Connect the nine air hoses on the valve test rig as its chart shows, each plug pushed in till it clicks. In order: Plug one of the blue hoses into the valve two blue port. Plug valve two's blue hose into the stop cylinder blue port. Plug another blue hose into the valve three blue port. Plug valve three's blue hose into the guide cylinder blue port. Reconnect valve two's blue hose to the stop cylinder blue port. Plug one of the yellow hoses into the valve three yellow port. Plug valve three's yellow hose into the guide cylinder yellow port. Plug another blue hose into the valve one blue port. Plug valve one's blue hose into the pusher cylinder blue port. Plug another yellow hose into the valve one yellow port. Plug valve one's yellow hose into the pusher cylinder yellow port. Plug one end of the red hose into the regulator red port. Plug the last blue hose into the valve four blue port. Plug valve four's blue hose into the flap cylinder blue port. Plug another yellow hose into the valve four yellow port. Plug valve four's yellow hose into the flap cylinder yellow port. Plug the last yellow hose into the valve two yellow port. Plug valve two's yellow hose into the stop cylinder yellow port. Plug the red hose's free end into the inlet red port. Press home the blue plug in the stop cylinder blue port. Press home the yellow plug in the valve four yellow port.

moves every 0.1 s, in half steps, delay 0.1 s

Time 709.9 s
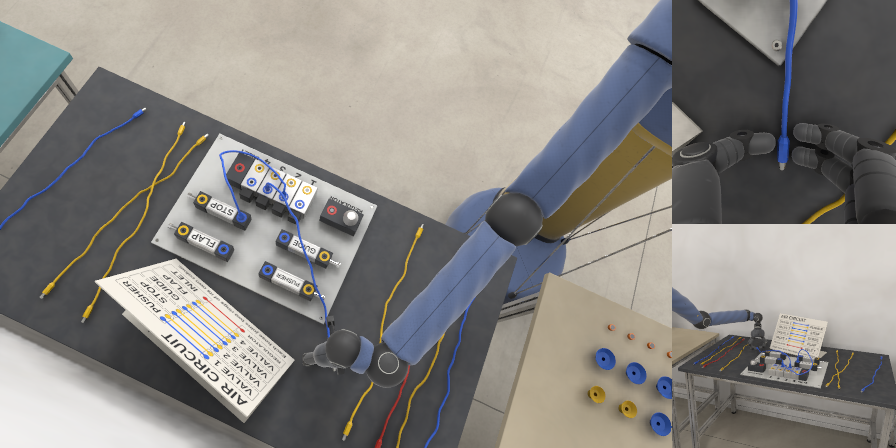C571 R523812266500600499599500515016t500480658i515518660m485519660e620729335

Ri500496500m500495500
Rt500503500i500496500m500495500
Rt500499500i500496500m500501500
Ri500496500m500501500
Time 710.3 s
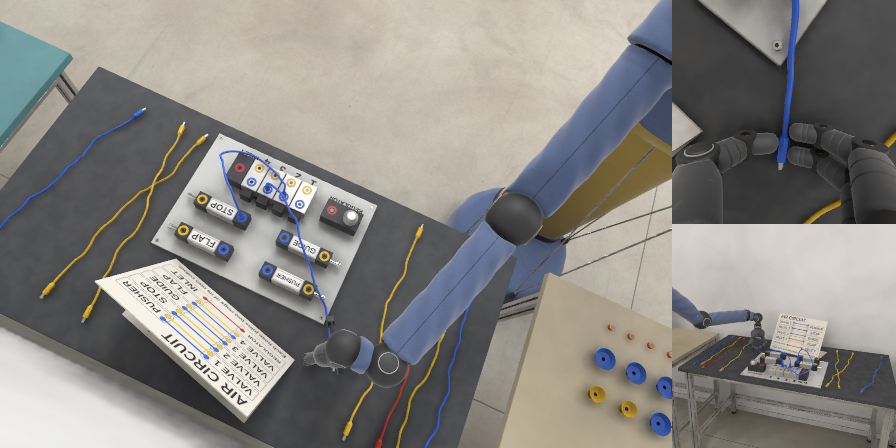C571 R523812266500600499599500515009t500482658i515514660m485514660e620729335

Ri500496500
Ri500496500
R502496501i500496500
Ri500496500
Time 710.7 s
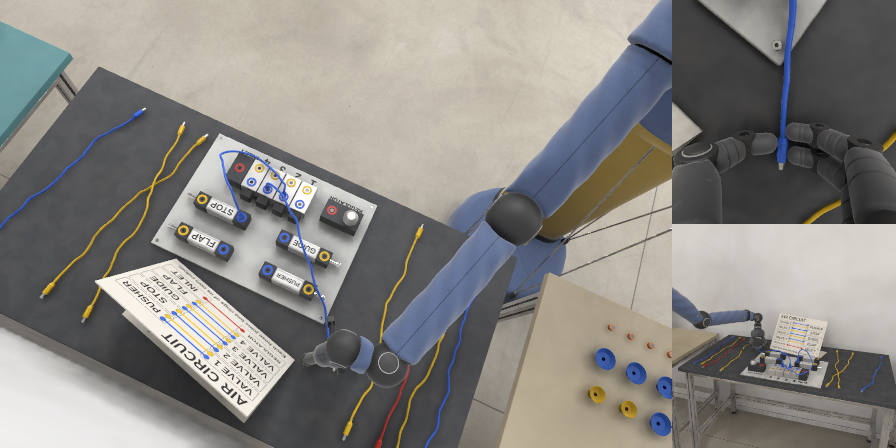C571 R523812266500600499599500515010t500481658i515510660m485515660e620729335

Ri500495500
hold
Ri500495500
Rt500503499i500499499m500499499
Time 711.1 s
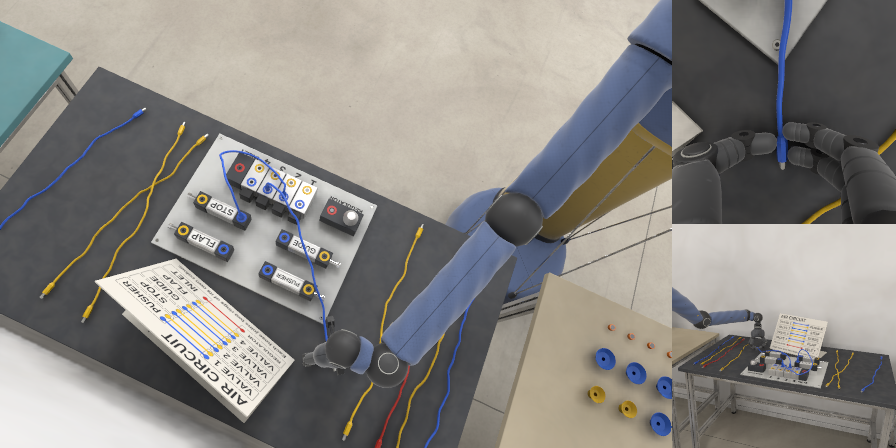C571 R523811266500600499599500515009t500480658i515507660m485516660e620729335

Rt500507498i500497498m500496499
Rt500510496i500495496m500494497
hold
Rt500508496i500493497m500494497
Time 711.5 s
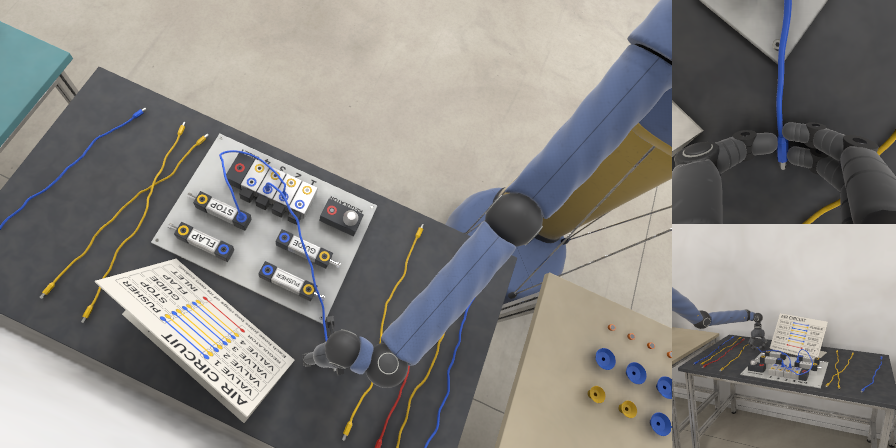C571 R523812266500600499599500515006t500482658i515507660m485514659e620729335

hold
hold
Rt500508496
hold
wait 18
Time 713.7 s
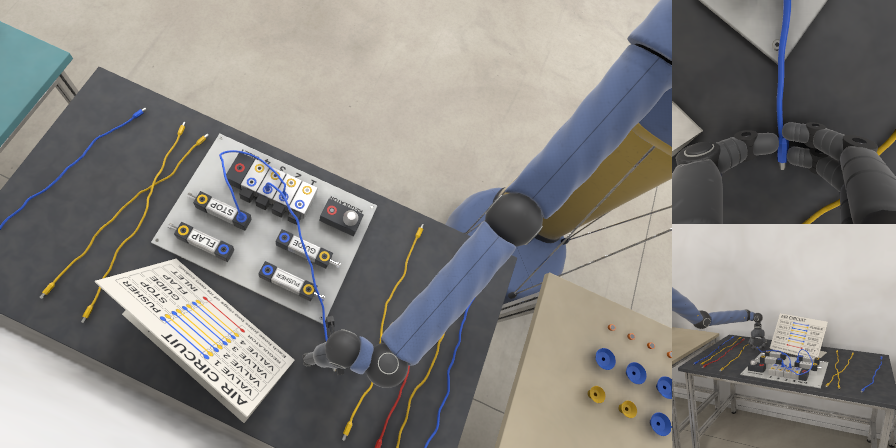C571 R523812266500600499599500515005t500483658i515507660m485514659e620729335

hold
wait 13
R504492502t500510495i500492496m500492497
R504486502t500515491i500487493m500488494
R503480503t500517490i500485491m500486493
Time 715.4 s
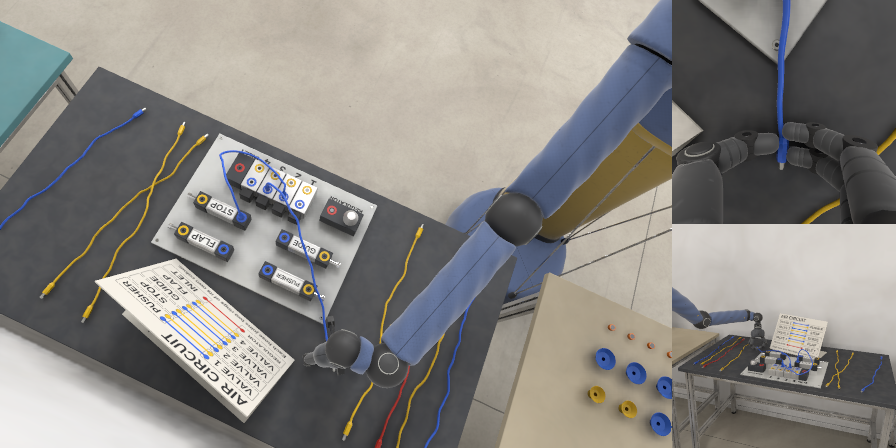C571 R523811266500600499599500515003t500484658i515506660m485513659e620729335

R502472505t500517490
R498458514
R496448524499496502500m500486493
R495446533497486507500i500485491e482534558
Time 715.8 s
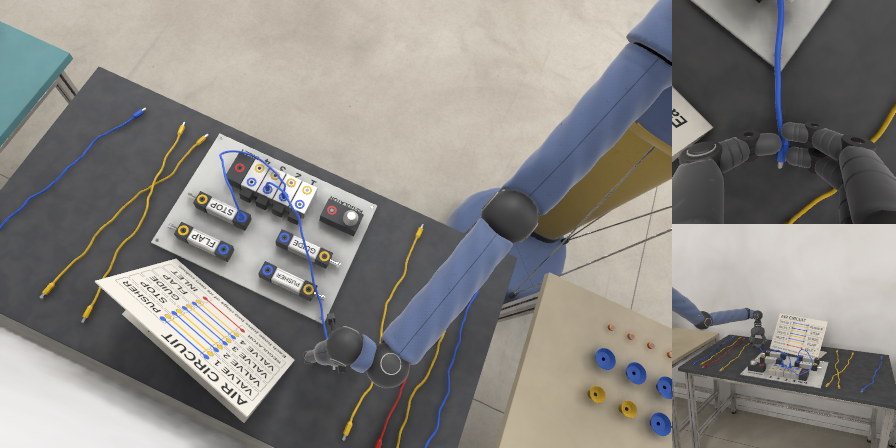C571 R523804268499600499599501516001t500485657i515506660m485513659e616730339

R496456535492476514500t500516490e503558575
R500462537490470518500e518562571
R499464532492468518500e528554553
R498468532492468518500
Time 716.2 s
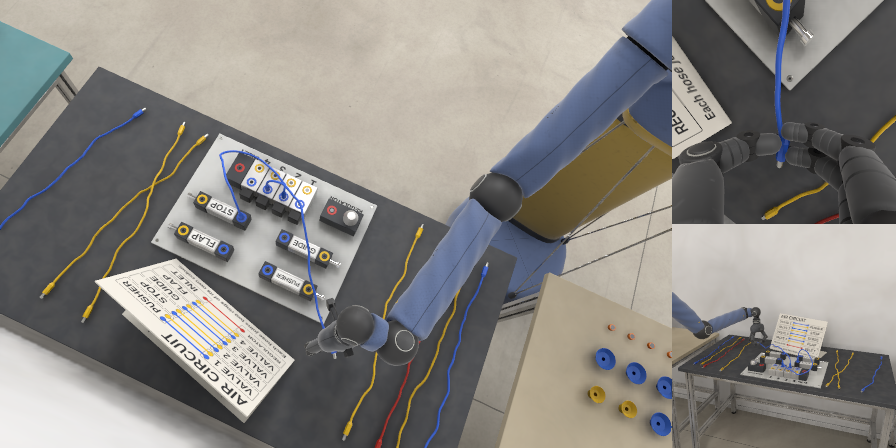C571 R521796274488599492593514534001t500485657i515506660m485512659e618743356

R497470533491468520500
R498470536493468523500
R496468540494472526500
R493468543495474528500
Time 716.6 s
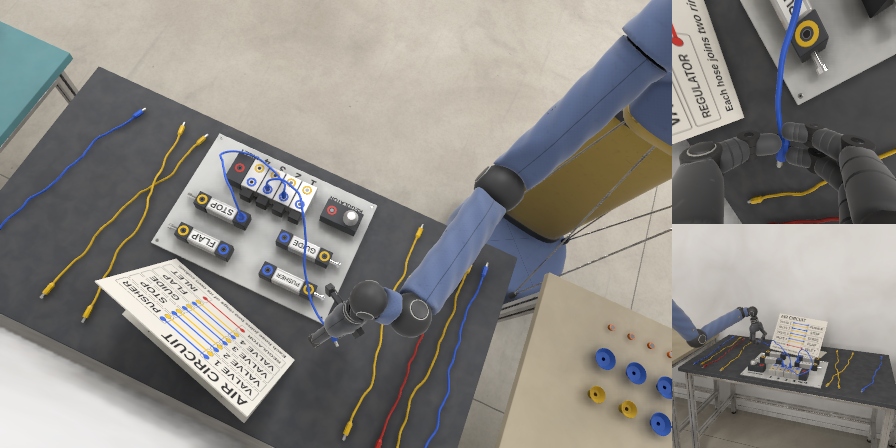C571 R520790281476596483580529553001t500486657i515506660m485513660e628753365

R493470547496474529500
R492472549498474530500
R492472551499476532500
R491472553503478534500
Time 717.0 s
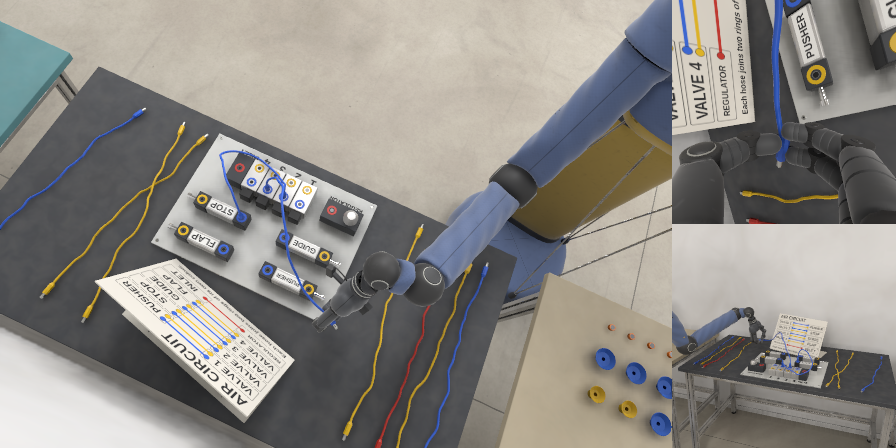C571 R517784291461589475561545566001t500486657i515506660m485513660e643761369

R492472555506482533500
R489474556509484534500
R487476557510486537500
R487478555513490536500
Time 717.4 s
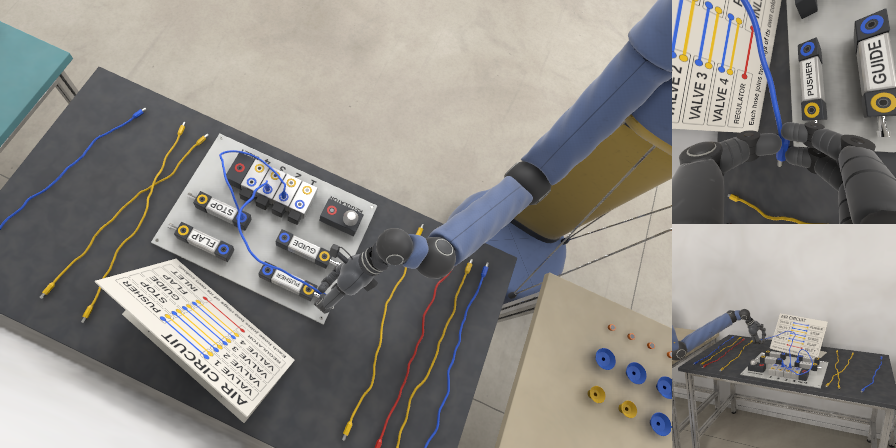C571 R514779302445579474540552575001t500486657i515506661m485513660e655767376

R487480555515494537500
R486482553519498536500
R487486551520502535500
R487488547520506535500
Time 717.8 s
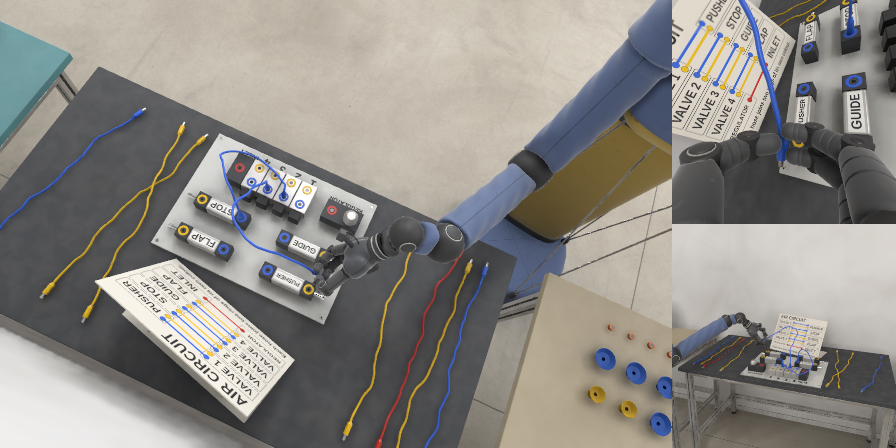C571 R510776313428567482526550583001t500486657i515506661m485513660e658771389

R489492541521508533500
R488492538524510532500
R488494538524512530500
R487496536523516527500e481498514
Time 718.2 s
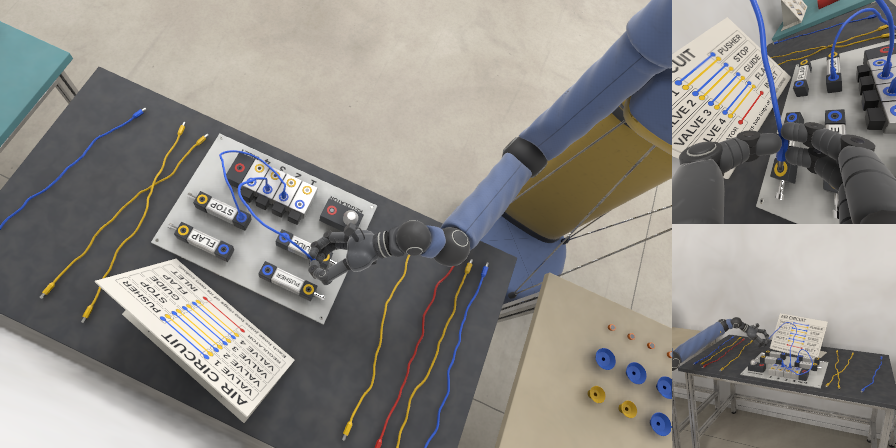C571 R507774322414551497521541589001t500486657i515505660m485513660e657772397

R488498534523516527500
R486500533526518526500
R487502531527518524500
R486502529527520522500
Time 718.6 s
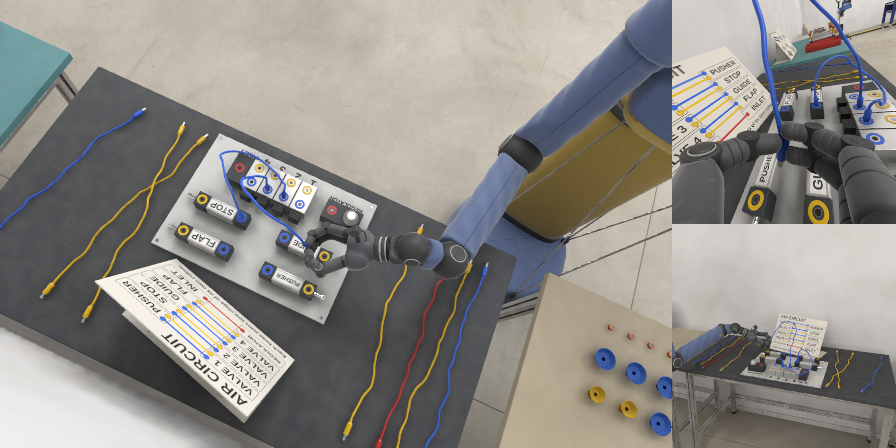C571 R503774329407534514525529592001t500486658i515505660m485513660e654771397

R486504529528520521500
R483506530529522519500e480486455
R480508531528522516500e491486440
R476512531525520513500e495484430
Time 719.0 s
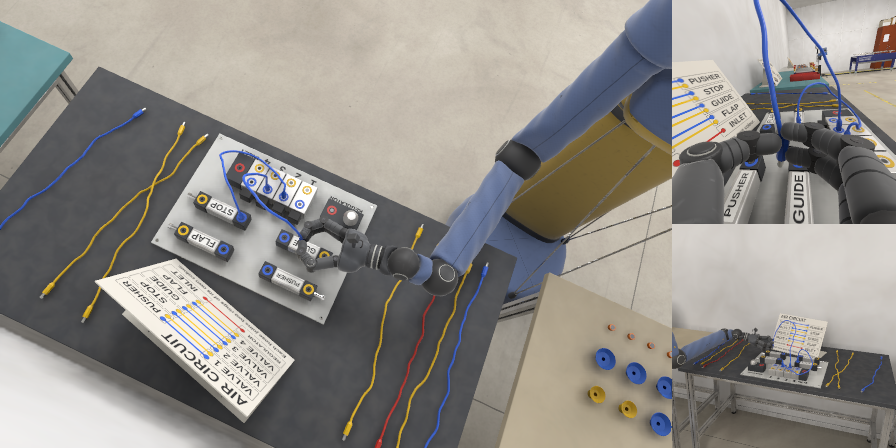C571 R499776336407517533535514592001t500486658i515505660m485513660e651769389

R472518536522518509500e493482434
R466528540516512504500e492486453
R463536536
R469536528
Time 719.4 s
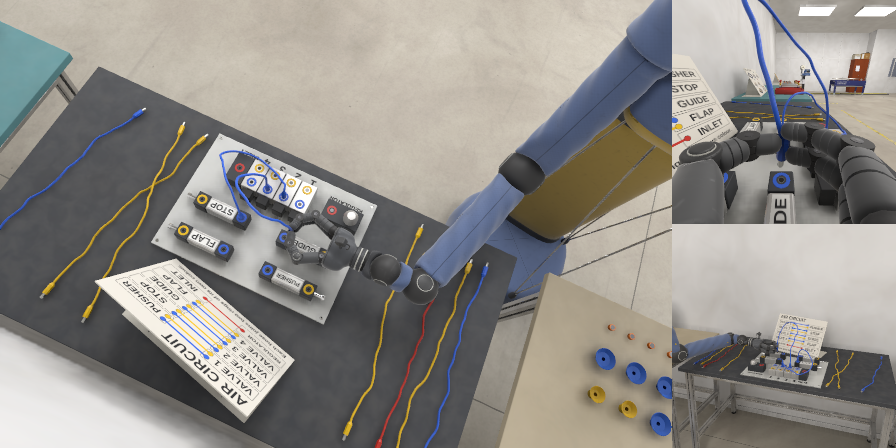C571 R492782344410508543543505590001t500486658i515505660m485513660e650767381

R475526518
R489514506
hold
hold
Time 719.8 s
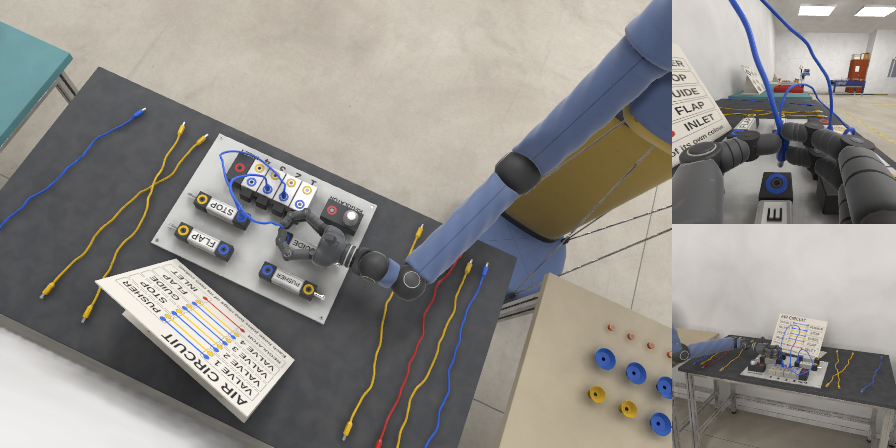C571 R488786346410508542543505590001t500486658i515505660m485513660e648766381

hold
hold
hold
hold
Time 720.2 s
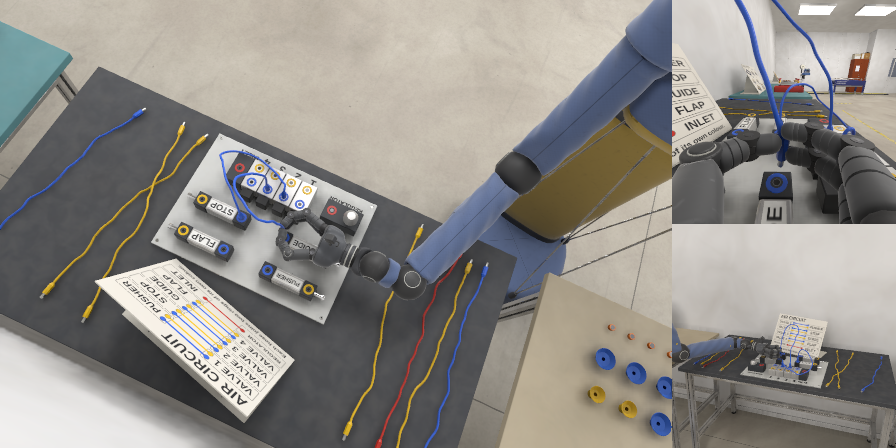C571 R489786346410509542543505590001t500486658i515505660m485513660e648767381

R502500496502500494500
R503502493507500490500
R504502491510500487500
R505504493510500487500
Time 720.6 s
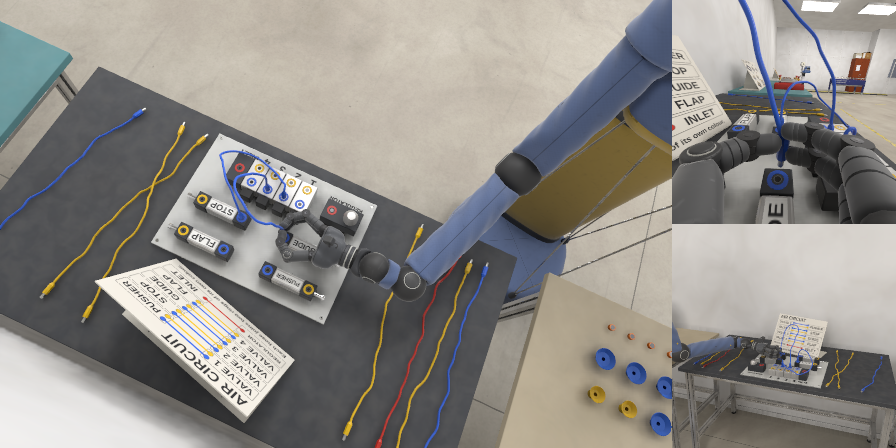C571 R489787345410512543543499590001t500486658i515505661m485513660e647766380

R505504493508500486500
R503504493508500486500
R502506494
R503508499
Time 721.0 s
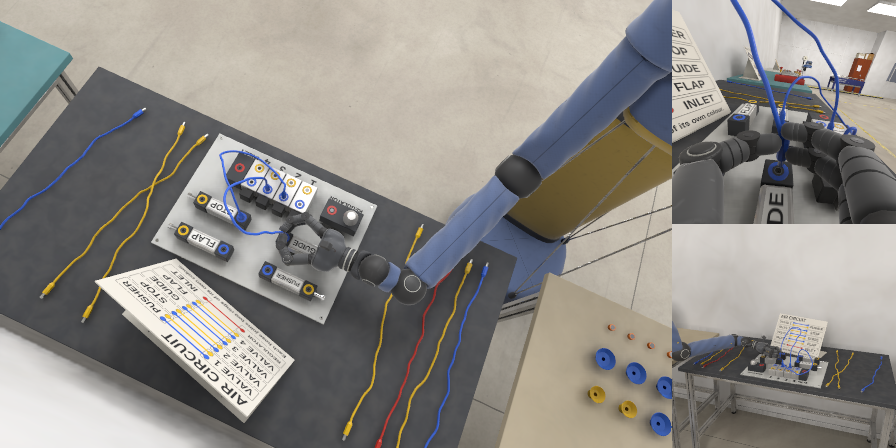C571 R489789344412518544543490590001t500486658i515505661m485513660e647765378

R502510501
R502508501
R502510501
R504514502
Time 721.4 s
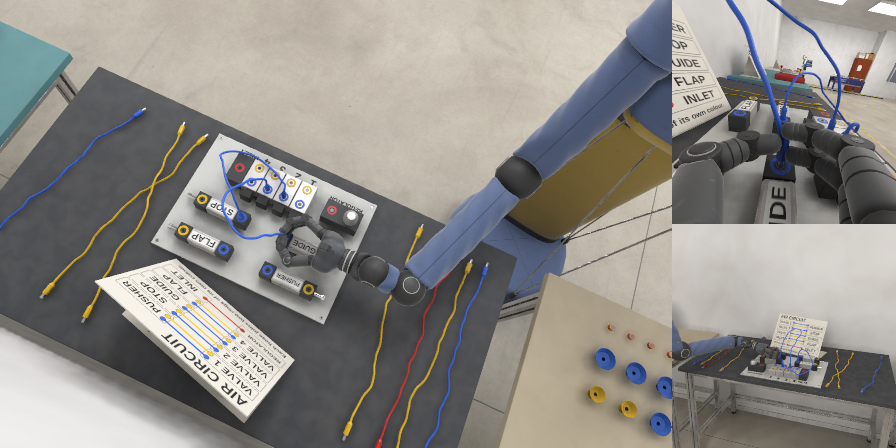C571 R489791343412518544543490590001t500486658i515506661m485512659e646765377

R503516503
R503518503
R503520503
R501524503
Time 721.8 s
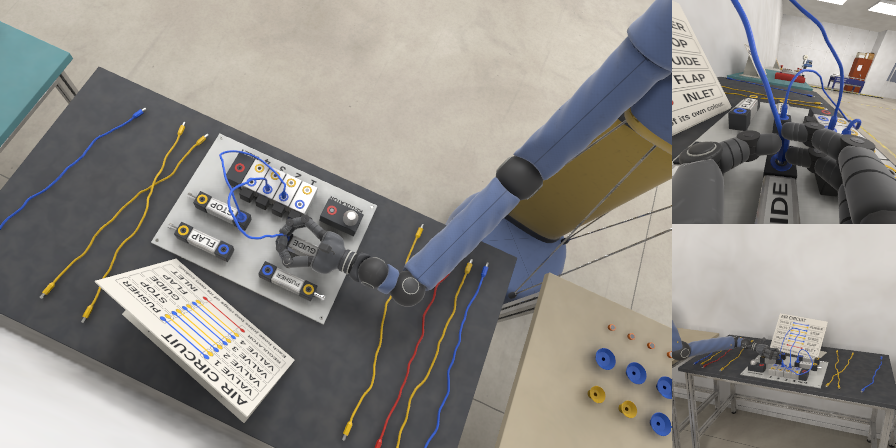C571 R489792343412517544543491590001t500486657i515506661m485513660e646765377

R501524503
R503524503
R503524503501500498500
R502522505
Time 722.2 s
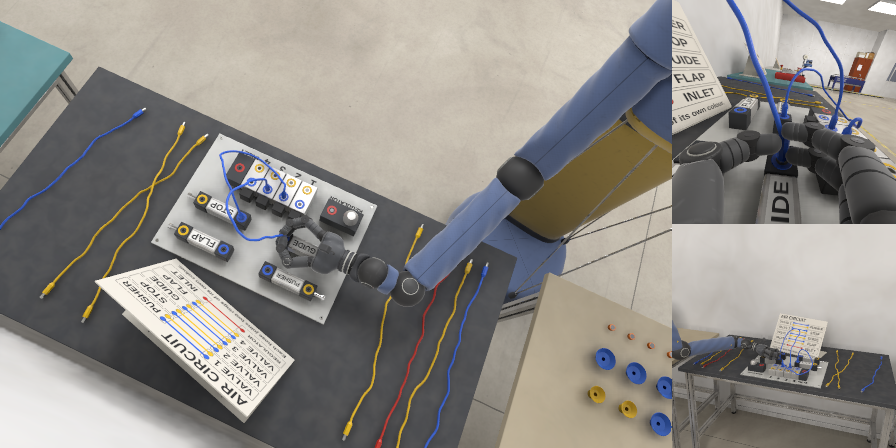C571 R489793343412518544543491590001t500486657i515506661m485513660e646764376

R502516505e493500506
R502502505e493500506
R502498505e495500502
R503494503e496500500
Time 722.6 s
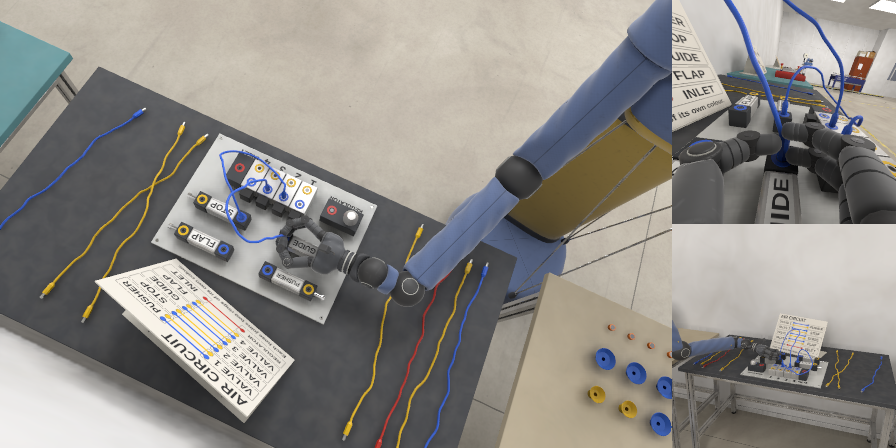C571 R489794343412519544542490590001t500486657i515506661m485513659e646765377

hold
hold
hold
hold
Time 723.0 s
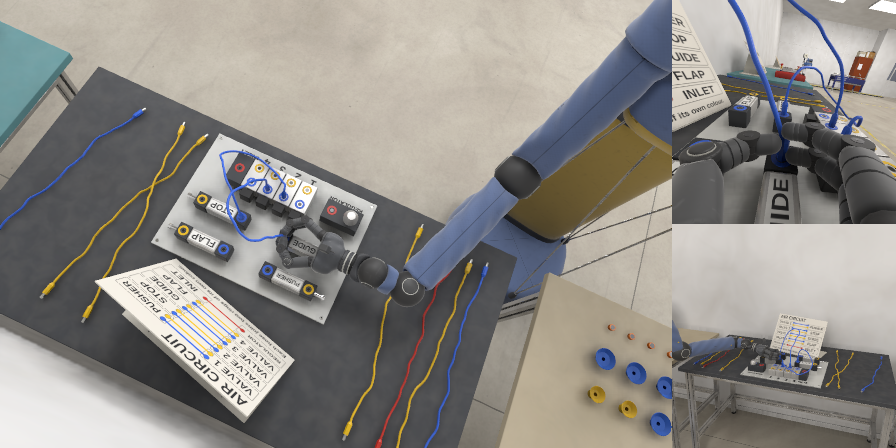C571 R489793343412518544543490590001t500486657i515506661m485513660e646765377

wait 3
R501500503
R501504503
hold
R501502503t500516490
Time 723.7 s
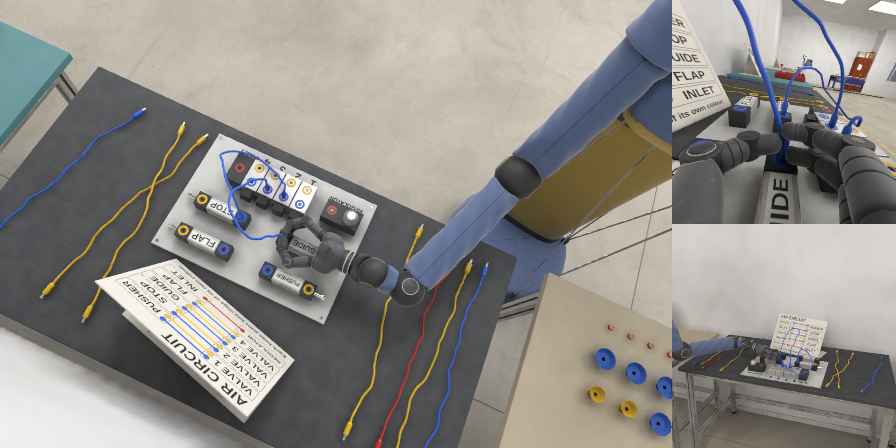C571 R489793343412518544543491590001t500486657i515506661m485513660e646765377

Rt500511494i500492494m500491495
Rt500499500i500506498m500502499
Rt500491502i500514499m500509500
Rt500489503i500515499m500510501
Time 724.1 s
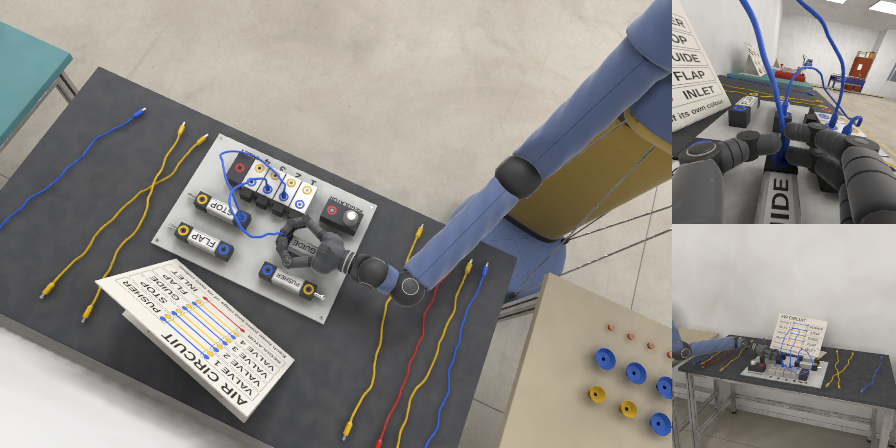C571 R489794343412518544543490590008t500483657i515513660m485515659e646765377

Rt500490502i500513499m500509501
Rt500496500i500506500m500505501
R504494502t500500499i500501500
R504494500t500500499i500499501
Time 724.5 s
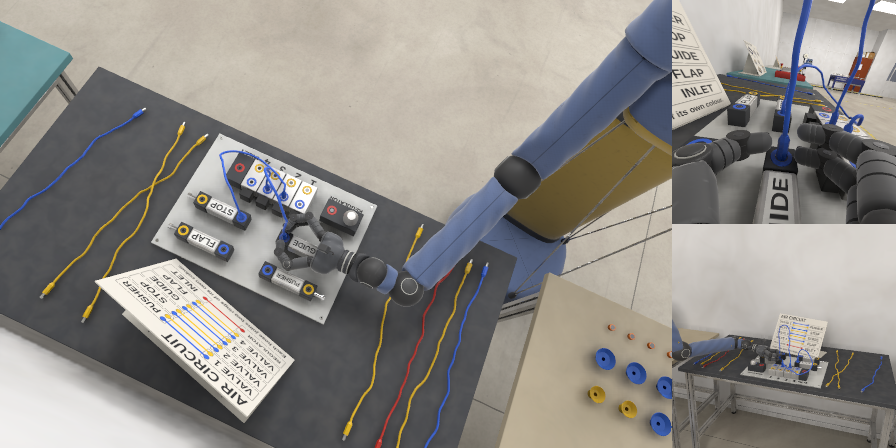C571 R489794344412518544543490590027t500475659i515524659m485524660e646765378

R510490496
R521484491
R537476483
R553470477
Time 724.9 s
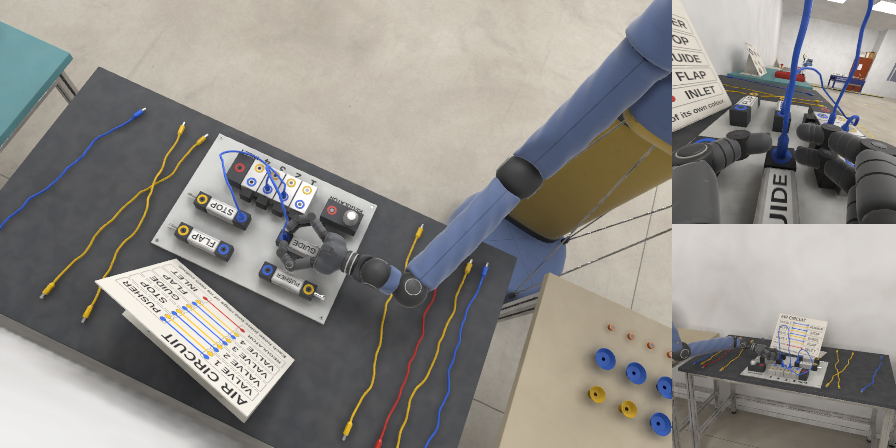C571 R493792342412518543542490590026t500475658i515523660m485524660e649766377

R567462470
R572456469t500496500i500505500m500504500e557504468
R552448489t500493500i500507500m500507500e551504476
R531442515503498499500m500506500
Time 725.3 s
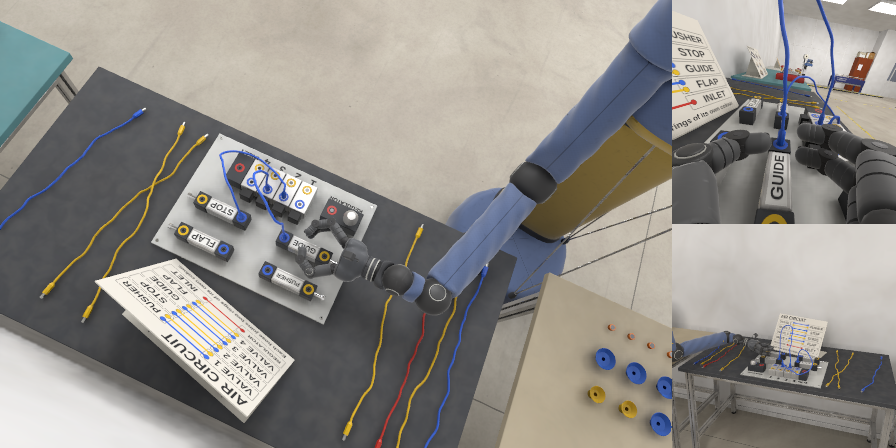C571 R506783336412519543542490590033t500471658i515527660m485527660e661767374

R515432541508488492500
R514424554510478487500
R507428560511472483500
R500440561512470481500e500520604
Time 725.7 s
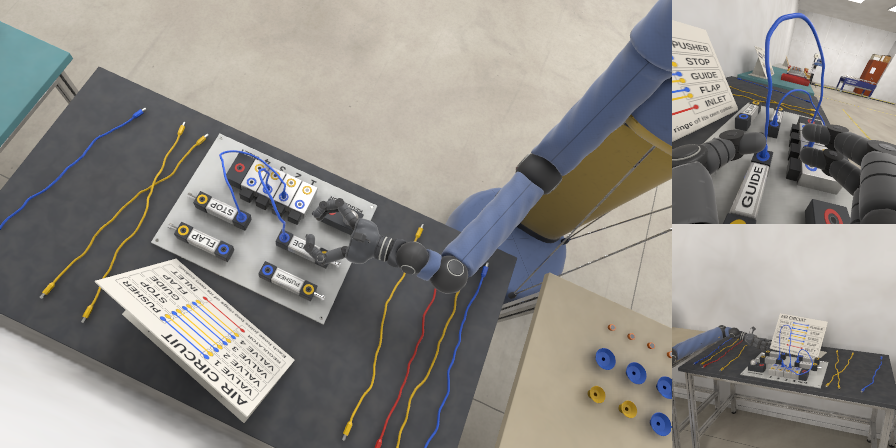C571 R508770346409525532528482594040t500468658i515530660m485531660e666772388

R489454563512470481500
R483464562512470481500
R477472564512468481500
R475474565510468481500
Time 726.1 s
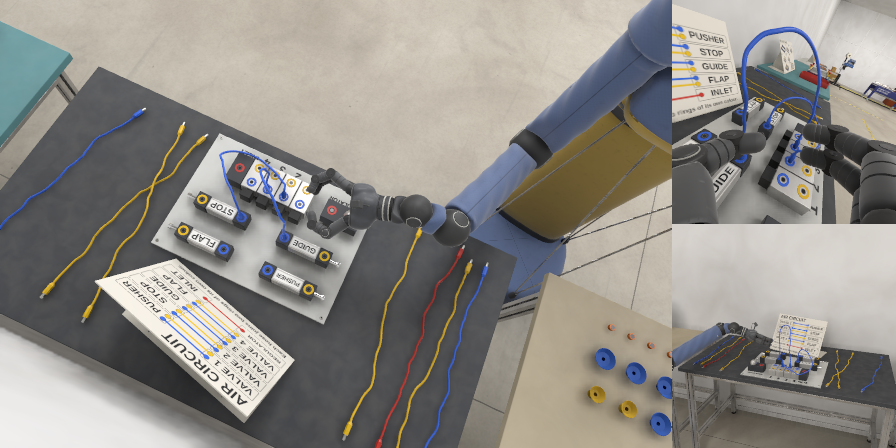C571 R504763358408536515504471596040t500468658i515530660m485531660e663775410

R471478564510470481500
R469480558510470481500
R469486552510470481500e465484604
R471488548510472482500e469484593
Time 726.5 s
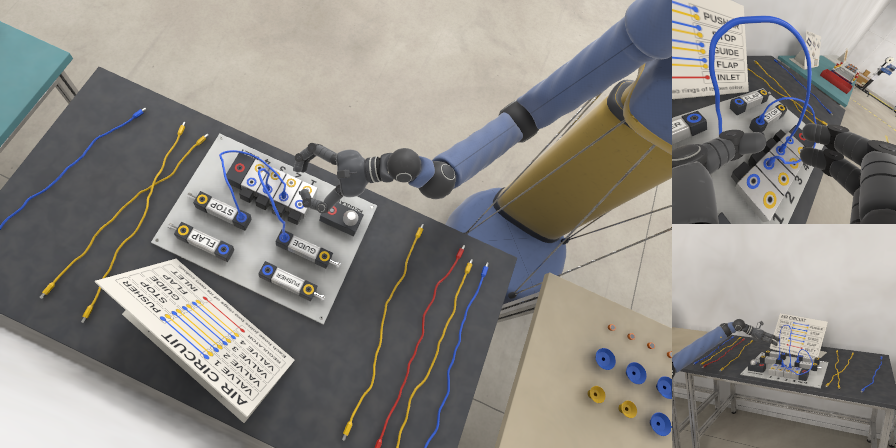C571 R498760370413549499479464591040t500468658i515530660m485531660e656773431

R470488546509474484500e492494529
R470488541509476484500e516510437
R471490538509476484500e519516363
R470494535509476484500
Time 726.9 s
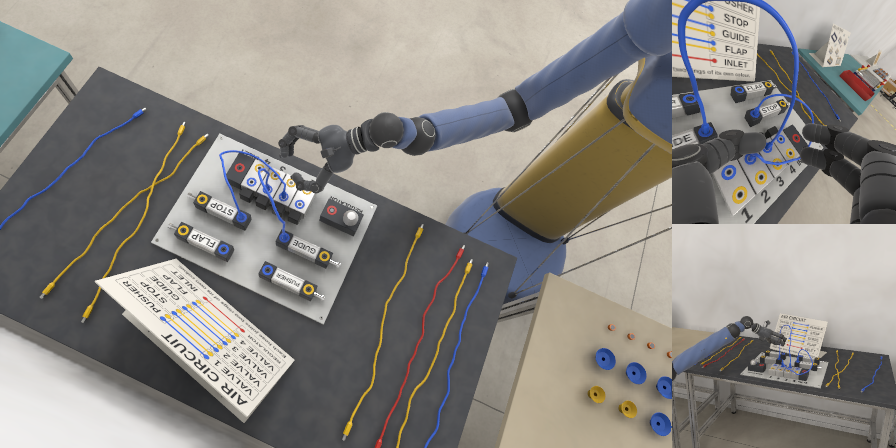C571 R491758378420559489460461583040t500468658i515530660m485531660e656773425

R467496536507476483500
R465496537507476483500
R464500533507476483500
R463496530509478484500
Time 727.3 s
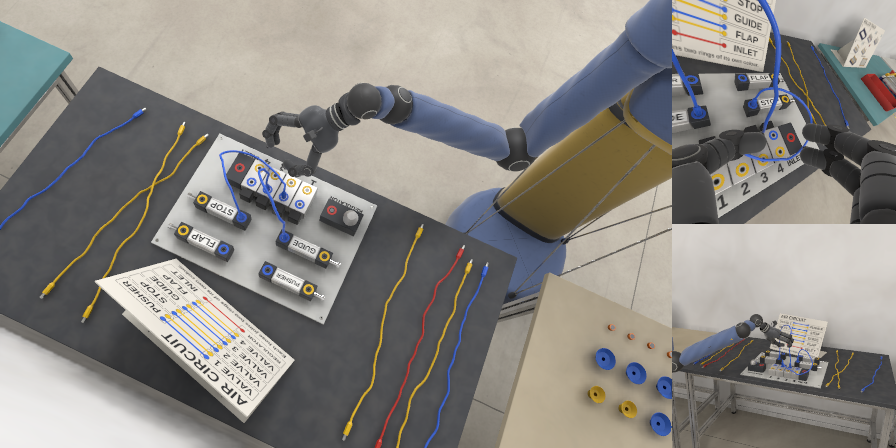C571 R483759385430568479442463572040t500468658i515530660m485531660e647769393

R458496532511478483500
R450498537512476481500
R441502542510472481500
R432508543511472479500
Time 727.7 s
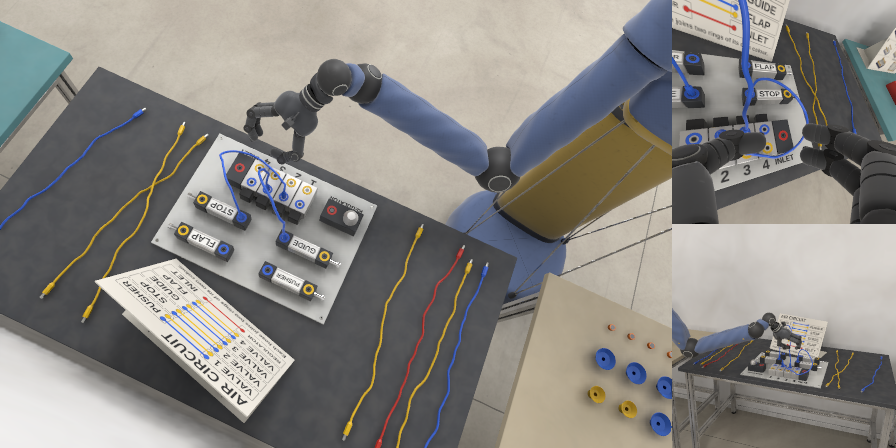C571 R473760392443578472425466557040t500468658i515530660m485531660e623755377

R426518542511474479500
R421532543511478483500
R428544532507486490500
R447552519504494495500
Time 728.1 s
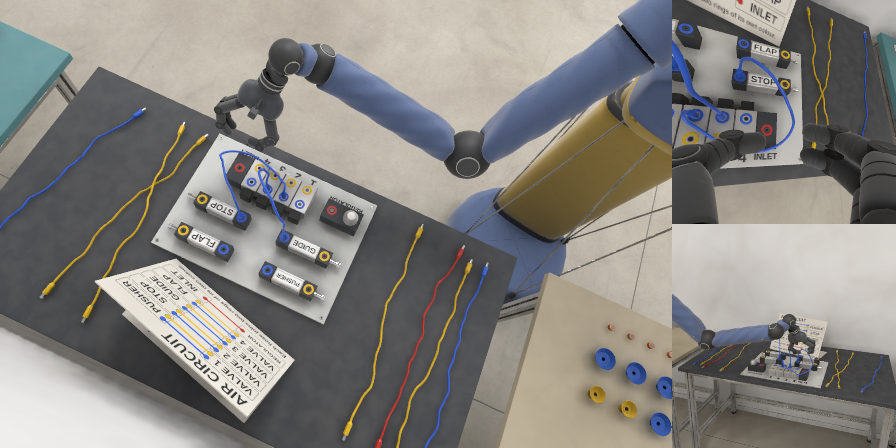C571 R457768400458586470414472542040t500468658i515530660m485531660e602745387

R466548503
R479538498
R490526498
R498510499
